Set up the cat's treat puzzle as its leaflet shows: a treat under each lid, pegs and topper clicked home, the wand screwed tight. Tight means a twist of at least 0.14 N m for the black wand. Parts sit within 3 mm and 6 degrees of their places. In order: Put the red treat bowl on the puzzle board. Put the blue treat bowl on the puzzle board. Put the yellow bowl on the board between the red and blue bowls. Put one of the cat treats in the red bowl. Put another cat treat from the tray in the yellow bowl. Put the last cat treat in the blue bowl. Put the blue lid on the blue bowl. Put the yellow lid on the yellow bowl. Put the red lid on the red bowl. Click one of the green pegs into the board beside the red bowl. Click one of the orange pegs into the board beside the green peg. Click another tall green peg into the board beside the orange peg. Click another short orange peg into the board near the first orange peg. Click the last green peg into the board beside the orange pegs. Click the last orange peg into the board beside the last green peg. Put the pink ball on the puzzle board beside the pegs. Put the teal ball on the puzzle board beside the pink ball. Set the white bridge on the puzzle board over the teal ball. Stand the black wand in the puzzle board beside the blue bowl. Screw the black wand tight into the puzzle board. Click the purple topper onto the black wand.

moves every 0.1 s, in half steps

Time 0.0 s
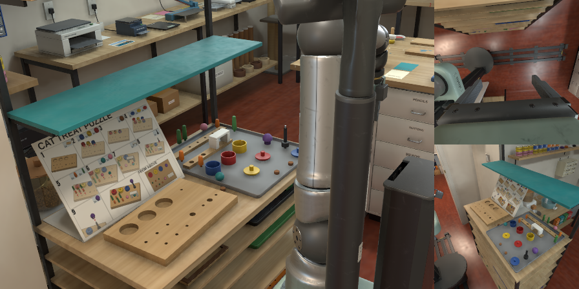C526 R594637550500600500561500579110e550554475

hold
B500497502
B500490506
B500480512
B500470518
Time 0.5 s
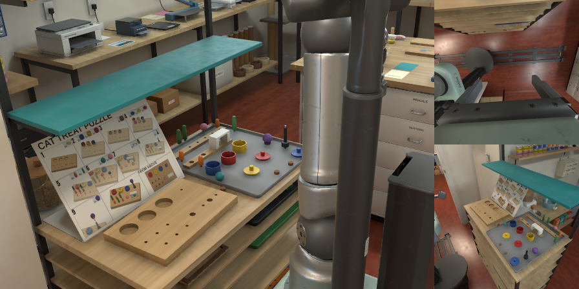C526 R594637556500600500559500581110e552554478

B499462524
B498454529
B497447533
B495441536
B493438538
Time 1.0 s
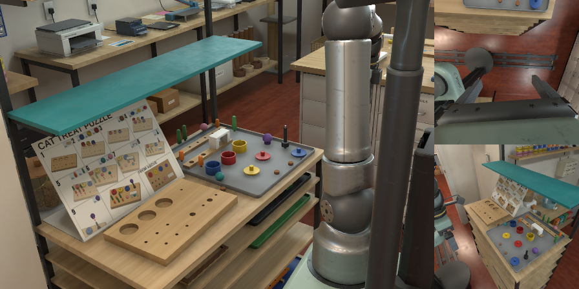C526 R599637581500600500548500588110e565554498

B492436541
B490435542
B487436542
B485439540
B484443538
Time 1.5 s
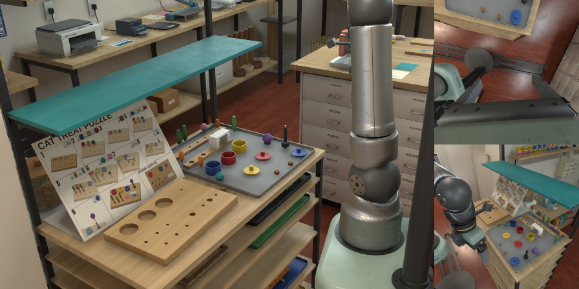C526 R604637612500600500534500594110e583554524

B484448535
B485454532
B486461528
B488469523
B490477518
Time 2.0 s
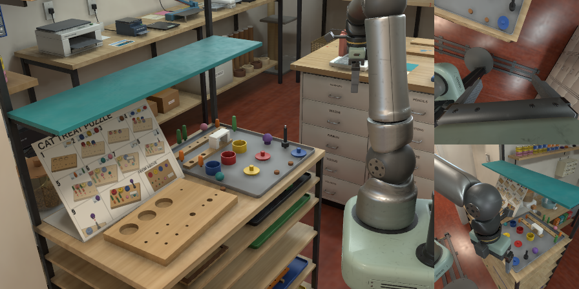C526 R606637631500600500523500597110e596554543

B493485512
B497492505
hold
hold
hold
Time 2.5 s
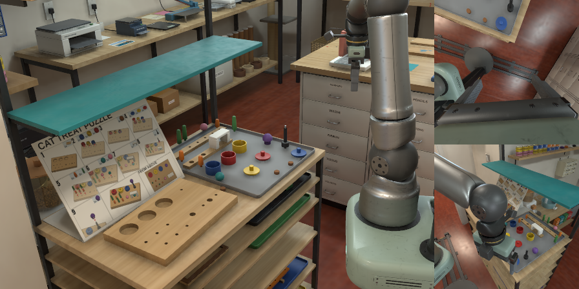C526 R607637633500600500522500598110e598554546

hold
hold
hold
R500506500
R500518500e500518500
R500534500e500536500
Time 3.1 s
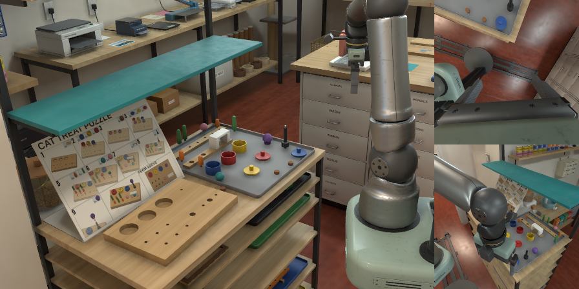C526 R607640633500600500522500598110e598555546

R500546500e500544500
R500550500e498542502
R500548500e498540502
R500540500e500540500
R500538500e502540498
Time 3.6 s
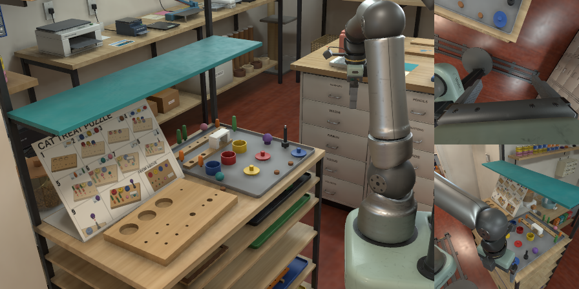C526 R607652633500600500522500598110e598567547

R500540500e500540498
R500538500e500540500
R500534500e502540498
R500522500e502534496
hold
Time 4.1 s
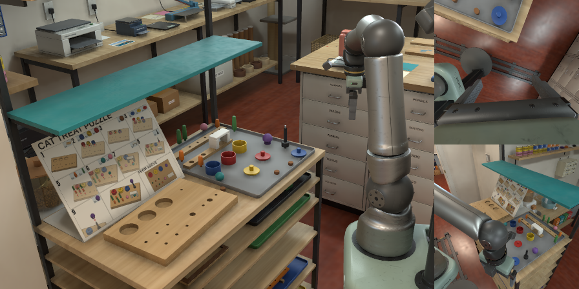C526 R607661633500600500522500598110e598578546

R500500500
hold
hold
hold
R476508499500500500460
R448514500500502502460
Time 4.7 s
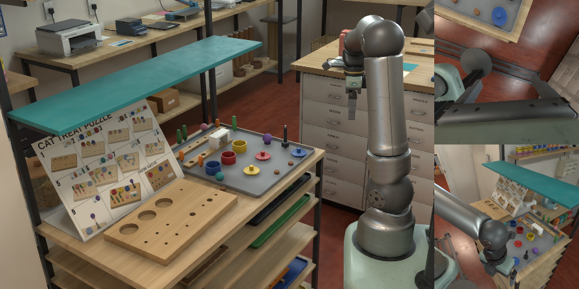C526 R605661633500600500522500597106e598578546

R426520501502502502462
R414526500502504504500
R402528500502506506500
R396530501502506506500
R396532499502504504500
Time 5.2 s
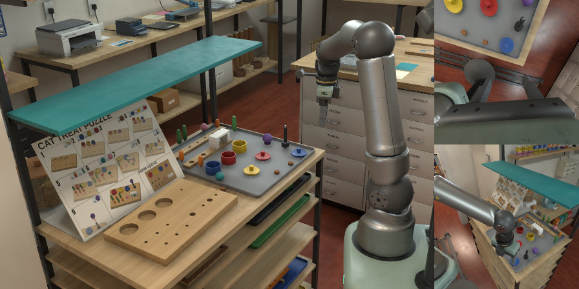C526 R580668633496600501526500596068e592579548

R394532499502504506500
R396532499502506506500
R396532499502506506500
R396534501504504506500
R396534499502504506500
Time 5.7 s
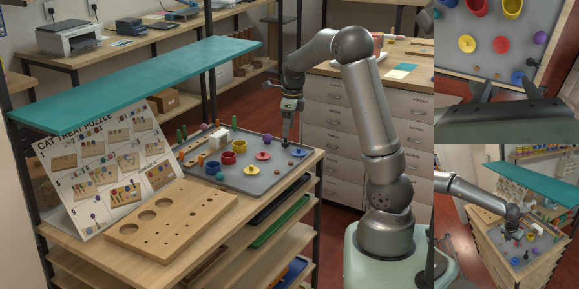C526 R554676633492600503531500595068e581582552

R394534499502506506500
R396534501502506506500
R396532499502504506500
R398532501502504506500
R400532500502504506500
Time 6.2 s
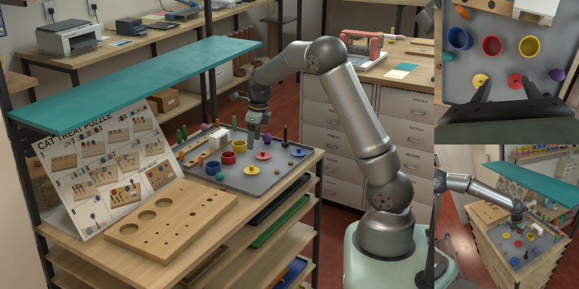C526 R522687633487599505535500593068e567590557

R408530500502506506500e448532508
R424524499502504504500
R442518499
R468510501
R490504500500500502500
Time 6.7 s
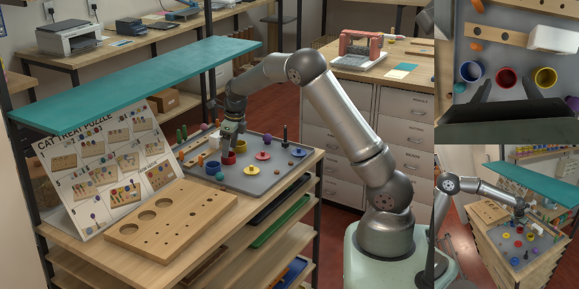C526 R504693633485599506538500592068e556597559

R500500500
hold
R500502500
R500512502
R498522502
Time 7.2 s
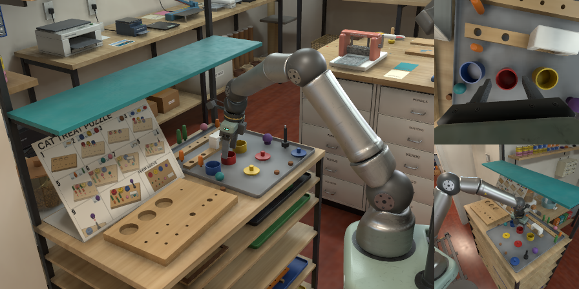C526 R504694633484599506538500592068e556597560

R496522502
R498516502
R498510502
R498506500
hold
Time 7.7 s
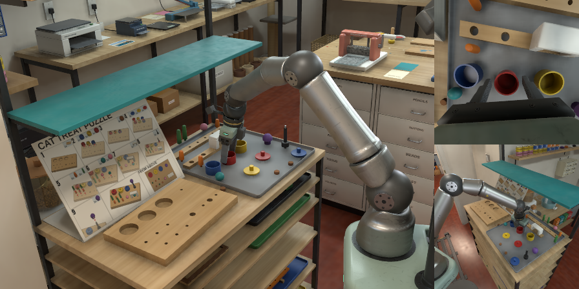C526 R503698633484599506538500592068e554599561

R500502500
R500500500502500500460
R500500500502500500460
R500500500500500500460
R502500500500500500490
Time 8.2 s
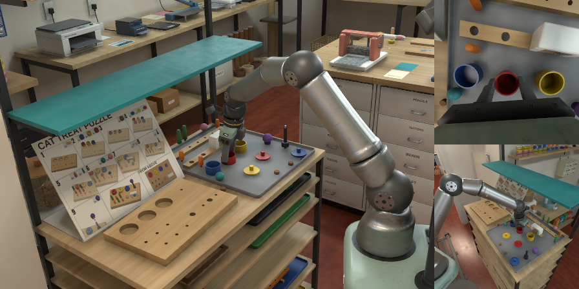C526 R503698633484598507538500592050e554598561

R500498500500500500490
R500488500500500500490
R500476500
R496460490
R489450477
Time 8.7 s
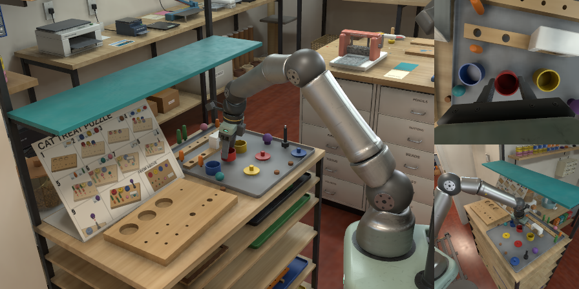C526 R503693632484598507538500592050e556597559

R478448463
R468454449
R455464434
R445474421
R440484415
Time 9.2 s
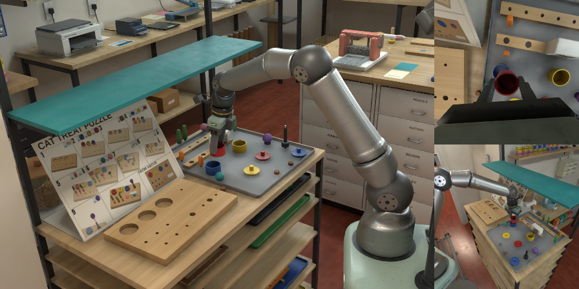C526 R493682617484598507538499592050e558592549

R438490413
R436498411
R436502411e478506459
R436504413
R436508413
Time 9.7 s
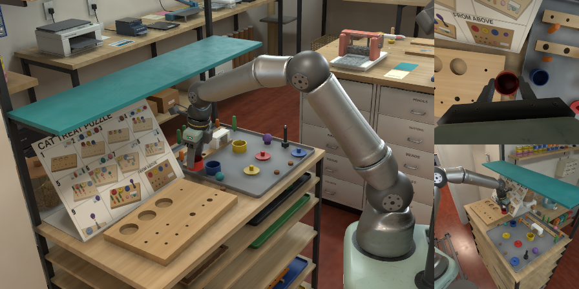C526 R475681592484598507538499592050e553593538

R438510413
R438512411
R438512411
R436514413
R436516413
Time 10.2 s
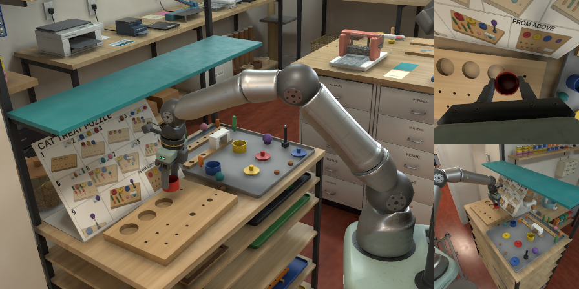C526 R458684568484598507538499592050e545598529

R438518413
R438516413
R438518413
R440518417
R445516425e463544466
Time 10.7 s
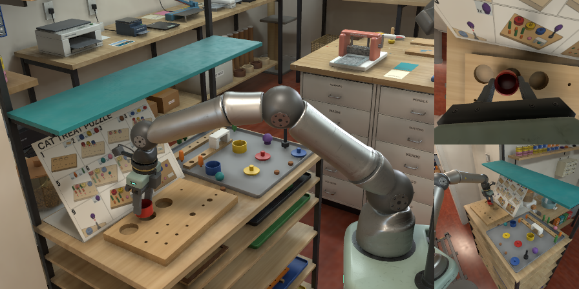C526 R440689544484599507538499592050e535608520

R455514438
R464510450
R479506475
R494502492
hold
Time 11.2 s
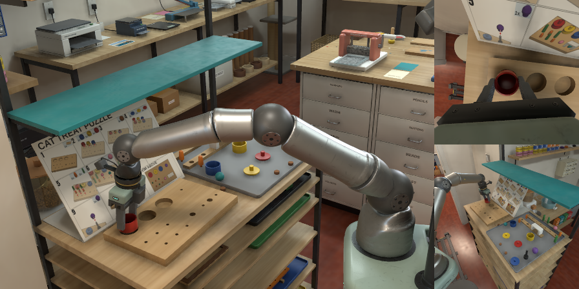C526 R433691534484598507538499592050e529615515

hold
R500502502
R500506502498500500500
R500510502
R500512502
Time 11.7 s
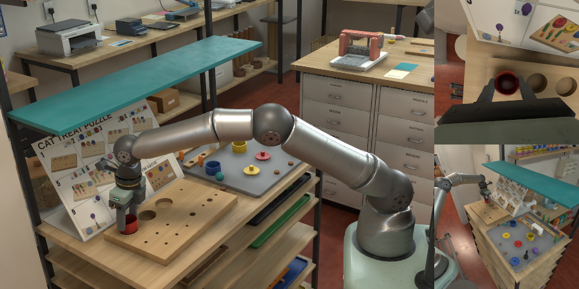C526 R433693534484599506538500592050e529615515

R500514500
R500516500
R500514500
R500512500
hold
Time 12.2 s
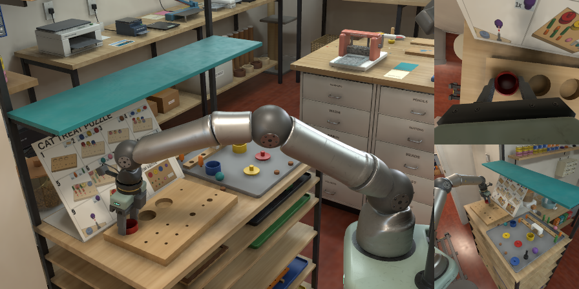C526 R433696534484599506538500592050e528616515

hold
R500502500500500500514
R500502500500500500513
hold
hold
R500498500
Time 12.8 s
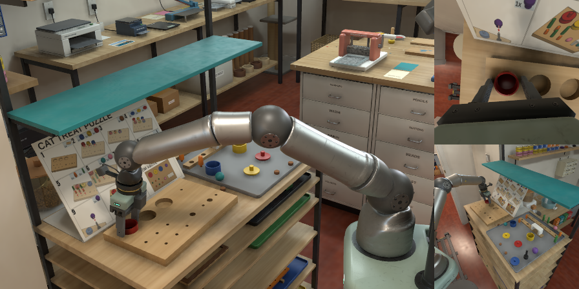C526 R433696534484599506538500592063e528616515

R502486500
R504472502
R515464515
R529462533
R542466556
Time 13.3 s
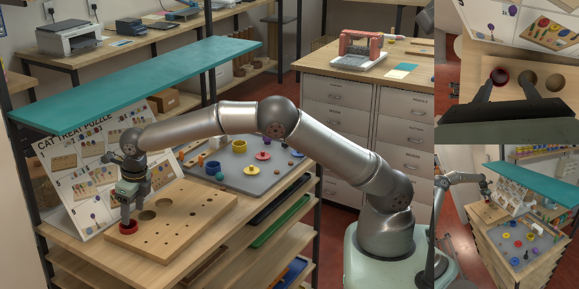C526 R437688539484598506538500592063e532611517

R551474570
R556484581
R560488587
R562494589
R562496591
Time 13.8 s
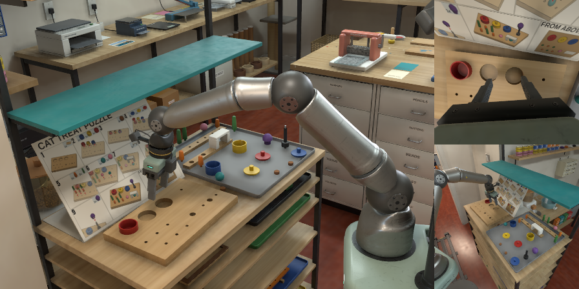C526 R453685562484598506538500592063e542600526

R560500591e525478529
R560502589500500498505
R562504589
R562506591
R562508589
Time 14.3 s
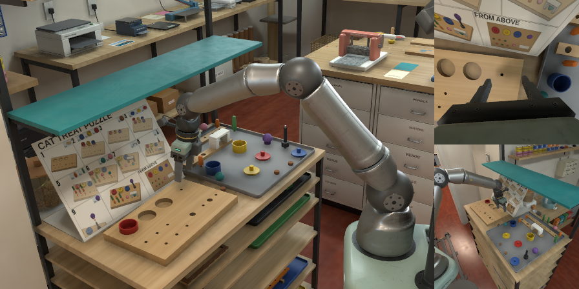C526 R470686587484599506538500593068e549595536

R562508587
R560510587
R558514585
R553516576502500500500
R547518566
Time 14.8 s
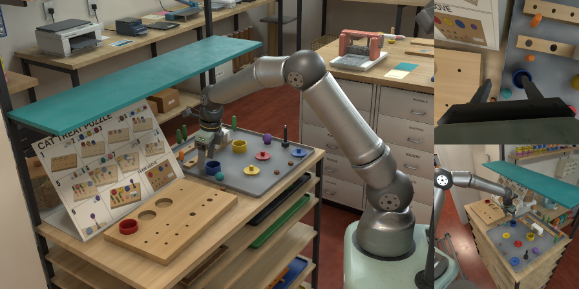C526 R486689610484599507538500593068e553594546

R536518550
R524518537
R513512519500500500500
hold
R500500500
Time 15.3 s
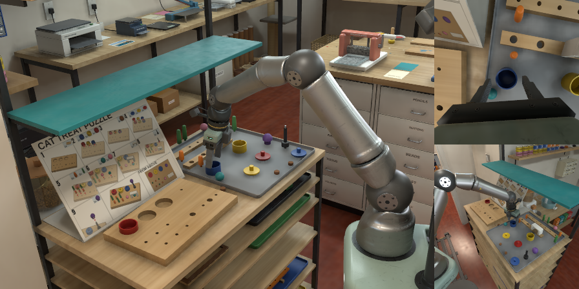C526 R491692616484599506538500593068e554595551

hold
R500502500
R498512500
R496522502
R496522502
R498516500
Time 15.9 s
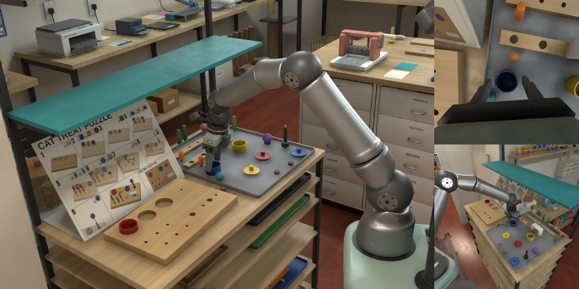C526 R490696617484599507538500593068e552596552

R498510500
R498506500
hold
R500502500
R500500500500500500460
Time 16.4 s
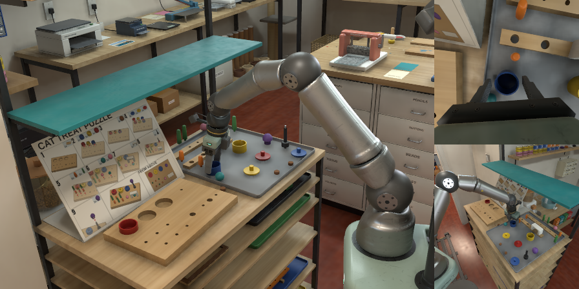C526 R490698617484599507538500593068e551597553

R500500500500500500460
R500500500500500500460
R500500500500500500490
R500498500500500500490
R500488502500500500490
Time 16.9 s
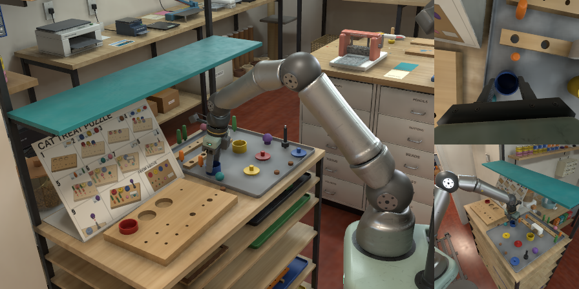C526 R490697617484599506538500593050e551597552

R498476498
R491466486
R479462471
R466466452e498492466
R455474436e492496460
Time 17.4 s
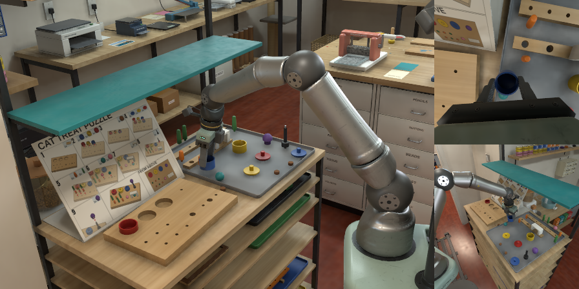C526 R484688608484599507538500592050e553595547

R445482423
R442490417
R438498411
R438504411
R440506413
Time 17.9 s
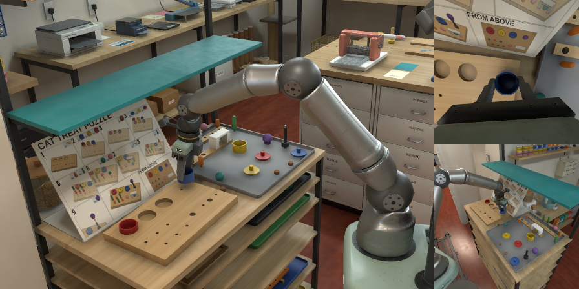C526 R468687585484599507538500592050e548596537

R442508417
R447512424500500502500
R455514432
R462512446
R472510459
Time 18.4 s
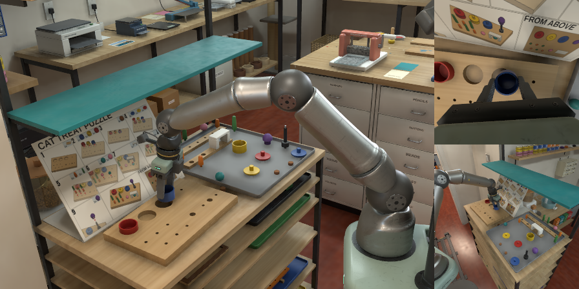C526 R455690567484598507538500592050e542600529

R485504477
R496502494
hold
R500500500
hold
R500504500
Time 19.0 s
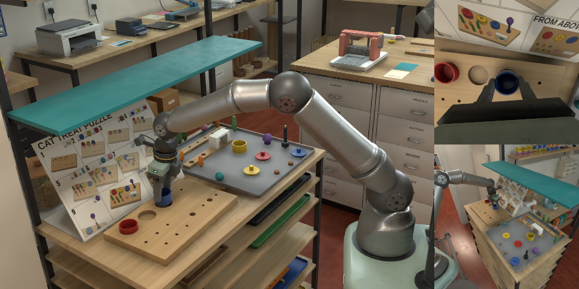C526 R454691565484598507538500592050e541601528

R500510500
R500512500
R500512502
R500514502
R500516500
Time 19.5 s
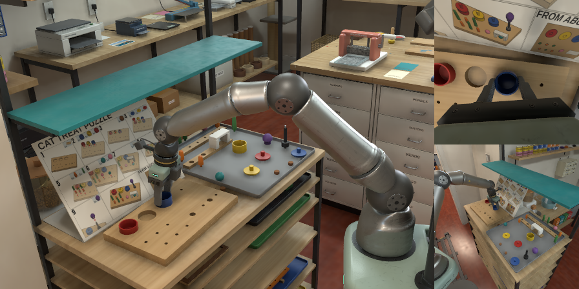C526 R454694565484598507538500592050e540602528

R500514500
R500510500
R500506500
hold
hold
R500502500500500500515
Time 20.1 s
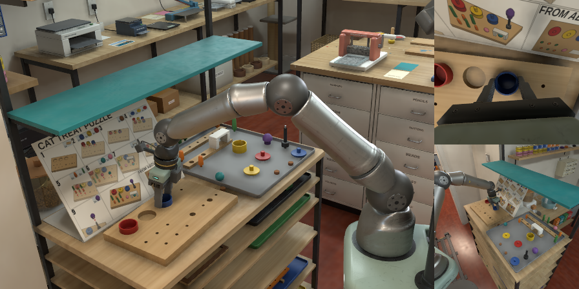C526 R454696565484598507538500592050e540602528

R500502500500500500513
hold
hold
R500492500
R502478500
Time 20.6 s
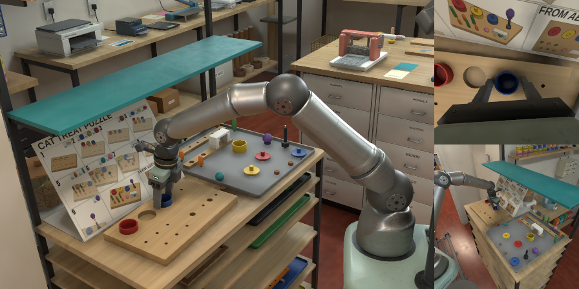C526 R454695565484598507538500592063e540602528

R512468509
R525464527e520482505
R540466550e525478513
R549474566
R557482579
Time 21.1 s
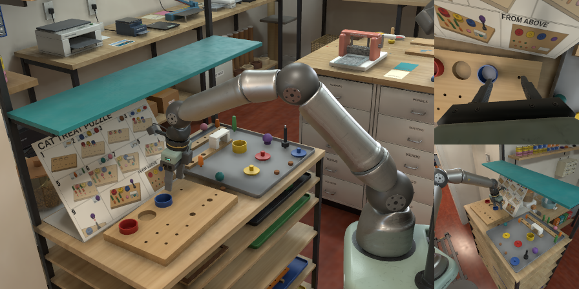C526 R463687577483598507538500592063e546597531

R560488585
R562492589
R560494591
R560496591
R560498591
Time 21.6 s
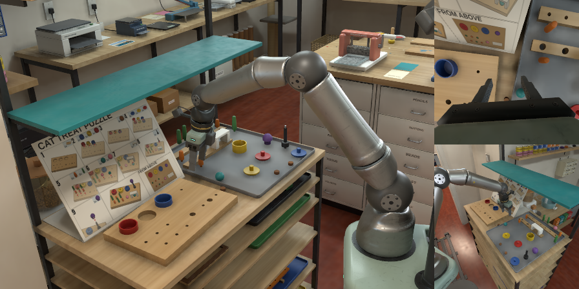C526 R480685602483598506538500592063e553593542

R560500591500500498505
R560502591
R560504591
R562506591
R560508591e504512542
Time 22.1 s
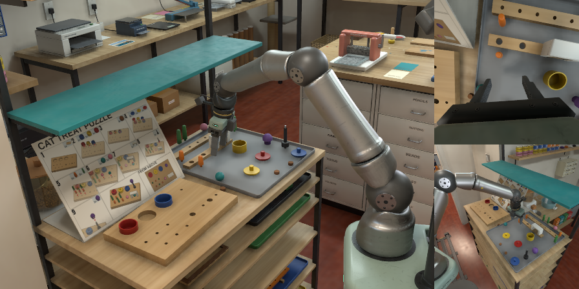C526 R497686627484599506538500593068e556594554

R558510591
R556514587
R556516587
R551520576
R541526562
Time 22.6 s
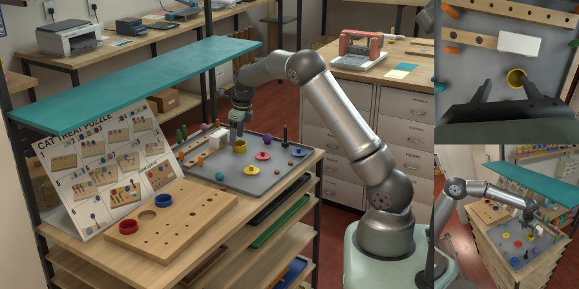C526 R512690650484599506538500593068e558600568

R526520541
R511510519
hold
hold
hold
R496512500
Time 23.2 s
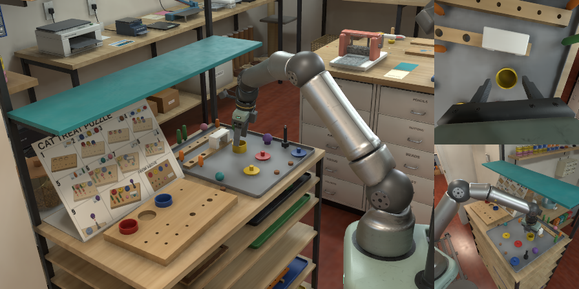C526 R514692653484599506538500593068e558602572

R494522502
R496524502
R498516502
R498510500
R498506500
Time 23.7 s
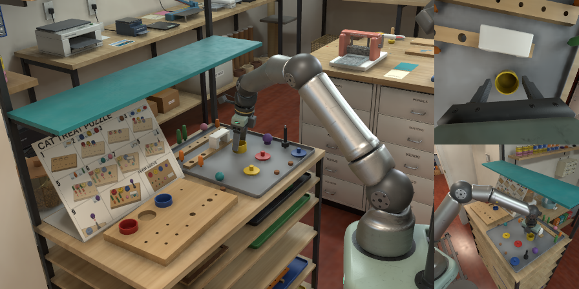C526 R513697654484599506538500592068e557604574

hold
hold
R502500500500500500460
R502500500500500500460
R500500502500500500460
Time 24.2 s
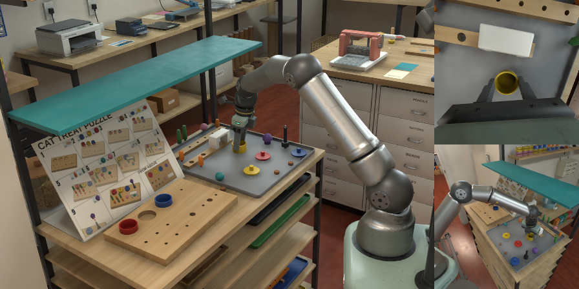C526 R513697654484599506538500592050e557604574

R500500502500500500490
R500494500500500500490
R500484500500500500490
R491476486
R474472459
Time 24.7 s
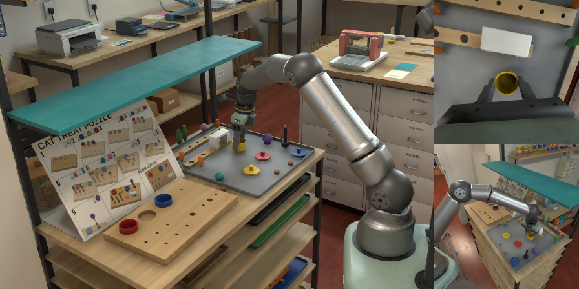C526 R513695653484599506538500593050e557603573

R457472434
R446474419
R442476413e489478439
R442478411
R442482411
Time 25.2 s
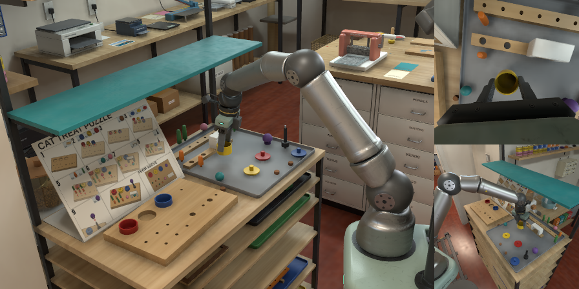C526 R498688631484599507538500592050e555597558

R440482409
R440484409
R442484409
R444484409
R442484407
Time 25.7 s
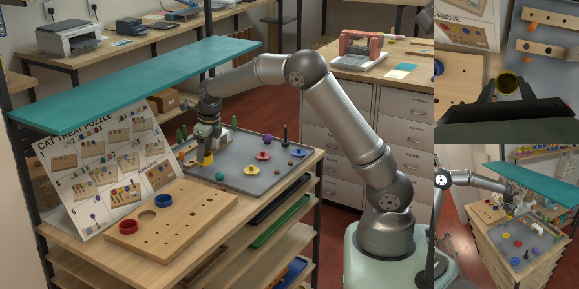C526 R482683606484599507538500592050e554593545

R442488409
R442490409
R442490409
R442490407e482508457
R442494407e478512457
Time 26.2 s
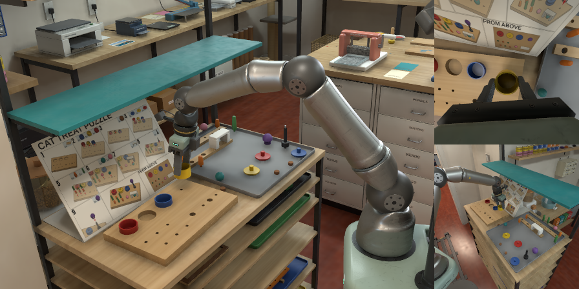C526 R466680581484599507538500592050e550594533

R442498409e478514461
R442504411e474520465
R440508409
R442518417
R449528432498500502500
